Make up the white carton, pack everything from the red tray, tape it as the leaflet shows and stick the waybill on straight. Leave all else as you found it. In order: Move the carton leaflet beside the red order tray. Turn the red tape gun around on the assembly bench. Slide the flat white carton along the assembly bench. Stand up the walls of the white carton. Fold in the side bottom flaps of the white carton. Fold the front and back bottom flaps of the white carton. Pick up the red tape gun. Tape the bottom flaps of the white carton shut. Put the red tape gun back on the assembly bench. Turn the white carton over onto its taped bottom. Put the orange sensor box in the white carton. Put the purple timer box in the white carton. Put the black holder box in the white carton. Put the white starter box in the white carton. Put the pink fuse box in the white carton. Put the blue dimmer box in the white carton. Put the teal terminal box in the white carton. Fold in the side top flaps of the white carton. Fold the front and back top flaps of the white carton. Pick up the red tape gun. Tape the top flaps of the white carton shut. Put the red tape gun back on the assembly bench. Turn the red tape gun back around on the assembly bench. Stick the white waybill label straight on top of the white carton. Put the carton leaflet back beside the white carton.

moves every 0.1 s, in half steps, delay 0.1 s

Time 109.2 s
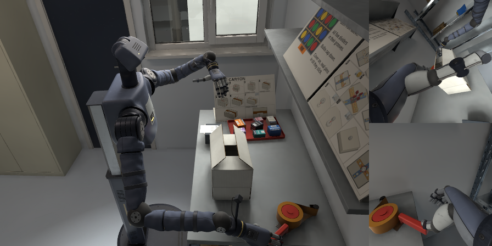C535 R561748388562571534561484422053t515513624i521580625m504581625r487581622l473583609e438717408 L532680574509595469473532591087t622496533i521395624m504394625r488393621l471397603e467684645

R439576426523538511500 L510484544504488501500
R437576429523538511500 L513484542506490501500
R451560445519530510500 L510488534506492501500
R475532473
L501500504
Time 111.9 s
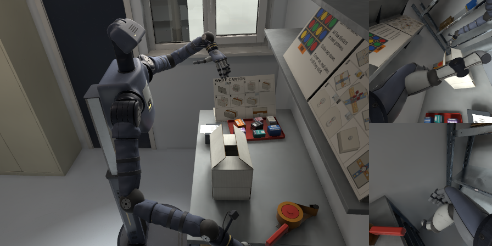C535 R549743375564571530542500409053t515513624i521580625m504581625r487581622l473583609e434704414 L534659582510596473467529590087t622496533i521395624m504394625r488393621l471397603e464661648

hold
B500500509
B500500526
R502500502 L500500502 B500500545
R503498506 L499500506 B500500557
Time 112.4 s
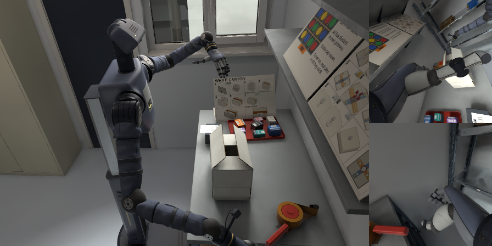C535 R559743384562571534548500412053t515513624i521580625m504581625r487581622l473583609e441704415 L529659589512596474461529588087t622496533i521395624m504394625r488393621l471397603e456661651

L497500508 B500500560
B500500554
L498500498 B500500541
B500500523
R499502494
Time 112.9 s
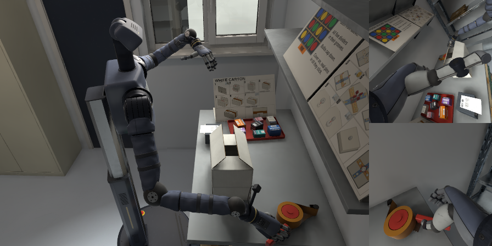C535 R580743412556571544562500421053t515513624i521580625m504581625r487581622l473583609e458704421 L515659608516596476447529579087t622496533i521395624m504394625r488393621l471397603e432661656

R499502494 L503500494
hold
hold
hold
R502520502t500506500i500495500m500496500r500495500l500494500
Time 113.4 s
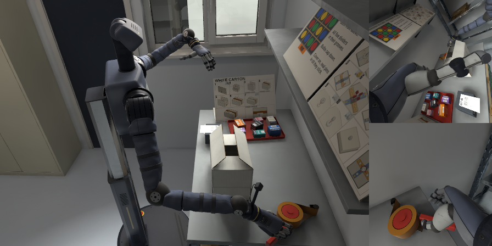C535 R579743411556571544562500421053t515513624i521580625m504581625r487581622l473583609e458704421 L516659607516596476447529580087t622496533i521395624m504394625r488393621l471397603e432661656

R506544503
R505556505i500495500m500496500r500495500l500494500
R506554503t500504500i500495500m500496500r500495500l500494500
R504548502t500503500i500495500m500496500r500495500l500494500
R500542500t500503500i500495500m500496500r500494500l500494500
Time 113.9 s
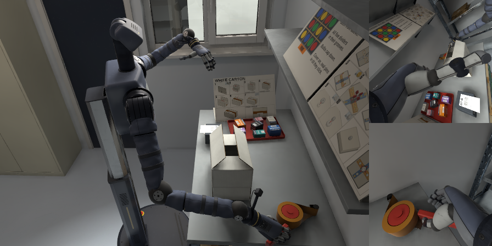C535 R581756411556571544562500421039t515520624i521573625m504574625r487573622l472573609e462705424 L516659607516596476447529580087t622496533i521395624m504394625r488393621l471397603e433661656

R500538500t500503500i500495500m500496500r500494500l500495500
R500534500t500504500i500495500m500496500r500494500l500495500
R500522500i500495500m500496500r500494500l500495500
R500510500t500504500i500495500m500496500r500494500l500495500
Rt500504500i500495500m500496500r500494500l500495500
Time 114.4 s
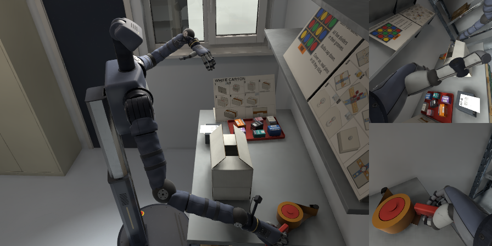C535 R581763411556571544562500421029t515524624i521566625m504569625r487565622l472566609e464705425 L516659607516596476447529580087t622496533i521395624m504394625r488393621l471397603e432661656

R498500500t500504500i500495500m500496500r500499500l500495500
Rt500504500i500495500m500496500l500495500
Rt500504500i500499500m500496501l500495500
Rt500499500m500496501l500495500
Rm500496500l501500500
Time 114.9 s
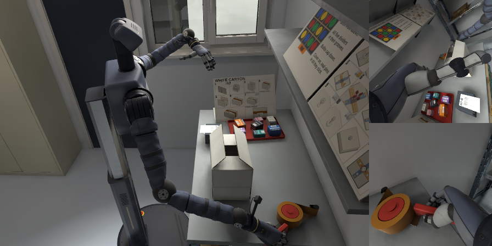C535 R581763411556571544562500421020t515527625i521562626m504563625r487563622l472560609e464705425 L516659607516596476447529580087t622496533i521395624m504394625r488393621l471397603e432661656

Rm500494500
R500496500m500494500
R500480500t501519495i500491497m500496498r500497499l500499500
R500458502t503536486i499483493m500493495r501495498
R502426500t506547477i499477490m500489493r501493498l500498499
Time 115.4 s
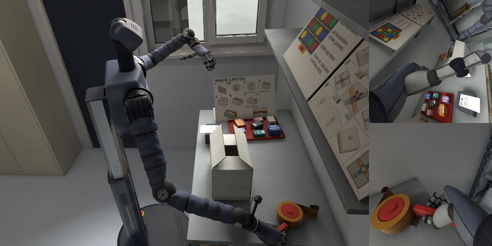C535 R581759411555571544562500421017t514528624i521559625m504560626r487561621l473560609e462705425 L516659607516596476447529580087t622496533i521395624m504394625r488393621l471397603e432661656

R500402500t507544477i499479490m500487493l500497499
R498386498t507544478i500477490m501486494r500496499l501497499
R498384498i502475489r500496499l500499500e486480468
R497384494i498476489
R495394491502500498500t507544477
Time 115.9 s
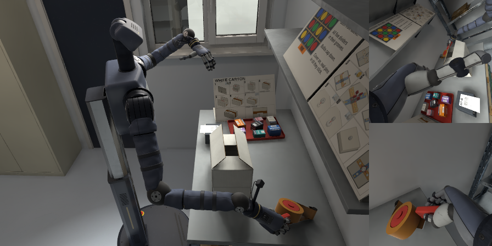C535 R580735411555572543562500421016t514529624i522559625m504560625r487560621l473557608e458702419 L516659607516596476447529580087t622496533i521395624m504394625r488393621l471397603e433661656

R495432493502502498500
hold
hold
Ri503475488l500499500
hold
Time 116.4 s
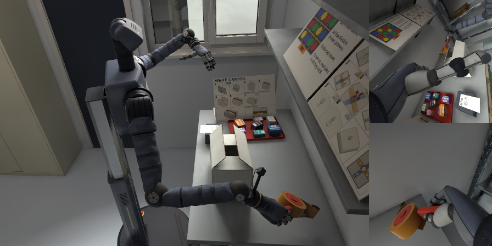C535 R580723410556572542561500421016t515530624i518560625m504559625r487558621l473557609e458701417 L516659607516596476447529580087t622496533i521395624m504394625r488393621l471397603e432661656

hold
R498496502502500496500m500487494r502484492l506487494
Rl506487494
Rl506487493
Rm501489495r501490495l505488491
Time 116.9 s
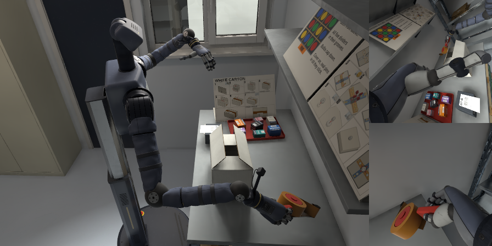C535 R580723410556571543561500421016t517528625i523559625m504558624r488555619l479543603e458701417 L516659607516596476447529580087t622496533i521395624m504394625r488393621l471397603e432661656

R498496500t504544477i496476488l504489491
Rr500491496l504489490
Ri496475488l502493491
Rl503494491
hold
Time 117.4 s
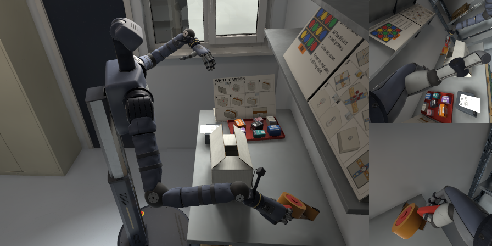C535 R580723410556571543561500421016t517528625i522559625m505558624r487555619l483530590e458701417 L516659607516596476447529580087t622496533i521395624m504394625r488393621l471397603e432661656

hold
Li502490495m500485496r498484494l498492495
Li503492496m500481494r497482492l496494496
Li503492496m500481493r497482491l495494496
Li502492496m500482491r497483489l496495496
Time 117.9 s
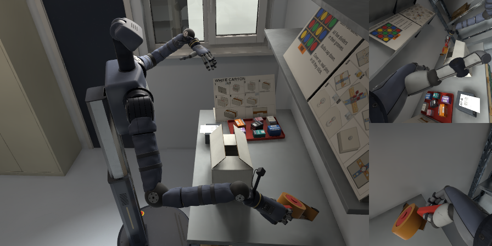C535 R580723410556571543561500421016t517528624i522559625m505558624r487554619l483528587e458701417 L516659607516596476447529580096t622496533i523390623m504376620r485376614l467391599e432661656

Lm500484491r498484488l497493494
Li501492496m500488493r498486488l498493494
Li501492496m500492495r499490491l497493493
Li501492496m500494497l497493493
Li501493495m500495497l498494493
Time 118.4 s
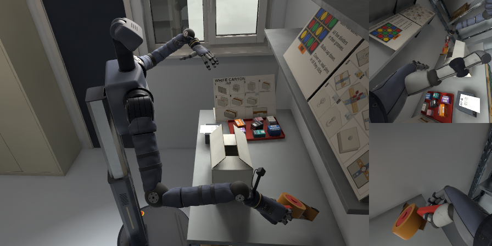C535 R580723410556571543561500421016t517528624i522560625m505558624r487554619l483528587e458701417 L516659607516596476447529580096t622496533i524380617m504356609r483355598l462379588e432661656

Li501493495m500495497
Li501493495m500495497l499498497
Li500493495m500496497l499496495
Li500493495m500496497
Li500493495m500496496l499497497
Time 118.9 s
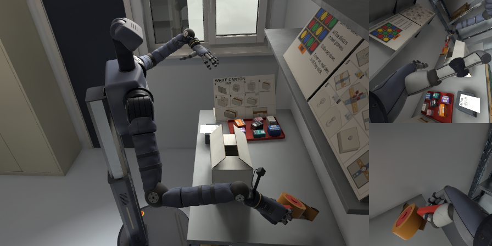C535 R580723410556571543561500421016t517528624i522560625m505558624r487554619l483528587e458701417 L516659607516596476447529580096t622496533i525375614m504349604r483355598l461375583e432661656

Li501493495l499500500
L496500501i501493494l500501502
Li501494494l501502502
Li501494494l501501501
Li501494494
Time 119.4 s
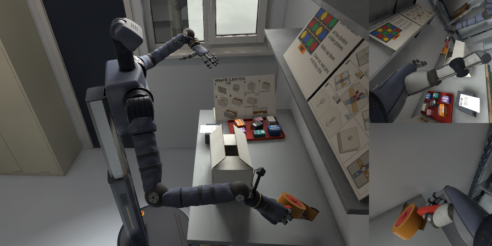C535 R580723410556571543561500421016t517528624i522560625m505558624r487554619l483528587e458701417 L515659607516596476447529580096t622496533i526368609m504347602r483355598l462377585e432661656

Li501494494
R494474497506500503500 L499508476i500494494
R485434494511498509500 L499524431500498500500i500494494
R479402489512498514500 L499536395i500494494
R475396489514498516500 L497540383500498500500i501494493
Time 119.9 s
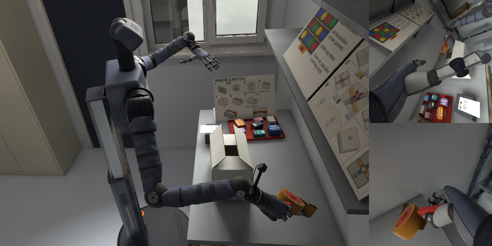C535 R577712409551572547561508421015t517529624i522560625m505558624r487554619l484527587e459696411 L516664595516596476446529579096t622496533i526363604m504347602r483355598l462376585e435664654

R475396489514500516500 L497540383i501494493
R475396491514500516500 L499540385498496498500i501494493
R475394491516498518500 L500540387
R475394491516498518500 L500540387i501495494
R475394489514498516500 L499540385500498500500i500498497
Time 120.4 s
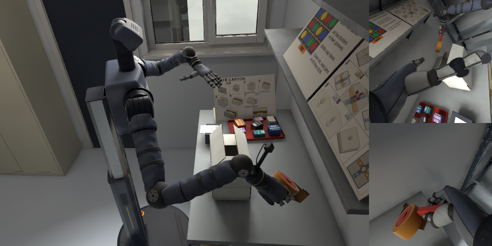C535 R570683407538573556558528424015t517529624i523560625m505558624r487554619l484527587e465682401 L516676561517596476444529578096t622496533i527355596m504347602r483355598l462376585e448674646

R475398487516498516500 L499540385500496500500
R472400486518500520500 L501540385i500501501
R468406486519500523500 L504542388498496498500i500501501
R464416485521498525500 L506546390498496498500
R458424482524498529500e510408473 L510548390498494498500i500501501
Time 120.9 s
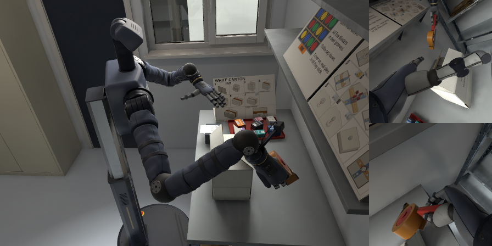C535 R562661404525571566552548429015t518529624i523560625m505559624r487554619l484527586e471663394 L516686534518596476442529576096t622496533i527356596m504347602r483355598l462376585e465687627

R454428482524498531500e496396471 L514550391498494498500
R452430480526498532500e479382473 L516552391498494498500
R454442480526498532500 L523554400498492498500
R458458482522498529500 L533556414497488496500
R464478485521500525500e482426498 L546562427497486496500
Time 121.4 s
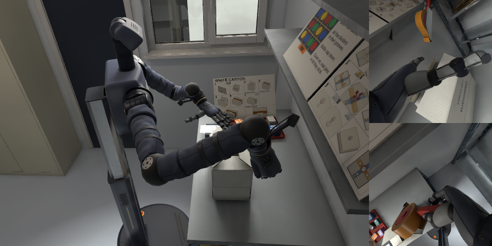C535 R550646399505559580534575443015t518529624i523560626m505559624r487554619l484527586e468635388 L522699506521595476437532571096t622496533i527357597m504347602r483355598l462376585e471697602

R467492488519500523500e488448500 L558564439495484495500
R465512487519500523500e496480499 L548570454495484495500
R463536487521498525500e506516499 L518580470497488496500
R465548491521498525500e506528499 L492578487
R472540494516498518500e500510498 L482560498
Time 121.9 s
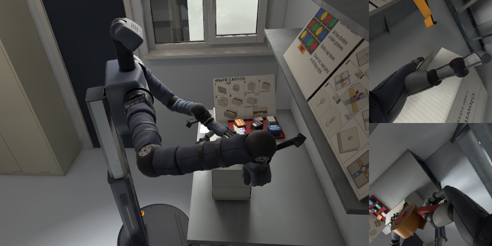C535 R541651396493545589516589457015t518529624i523560626m505559624r487554619l484527586e467632388 L530718494526593475431536563096t622496533i527356596m504347602r483355598l462376585e466705590

R478530499511498511500e490492497 L479548505500498500500
R482528502509500511500e488486498 L479546507i499503503m501501502
R484532502509500511500e492488499 L477554507i498505506m501503505r499499498
R491522535505500509500e480472499 L483554506i497508509m501506507r498497495
R499508583499500504500e470452500 L489556507m500508509
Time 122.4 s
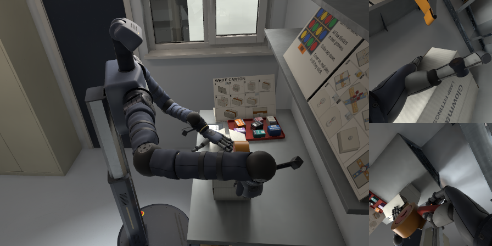C535 R536659401488538592507592462015t519530624i523561626m505559624r487553619l484527586e464627388 L525728494529592474432539562096t622496533i526355595m504345600r481353594l462376585e458709591

R501498617494500501500e474458501 L493556507i498508509m500511511r500501500
R502496627492500501500e488482500 L493556509i499508509m501513513r501503504
R504494591e500496500 L497542508i500507507m502513513
R505496539e502498500 L499532508i501507508m502514513
Lm502515515r501502504
